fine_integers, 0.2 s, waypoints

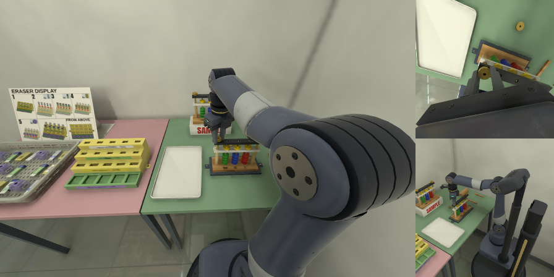R 447 94 177, 0 0 -100, 59 -81 0, 27. Base. Camera 25 151 539, 76 -3 -65, -3 -100 0
44708,9379,17733,-29875,-9718,34,2658,0,0,0

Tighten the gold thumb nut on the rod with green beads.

44733,9358,17747,-31252,-2312,-5,1430,24,-52,2
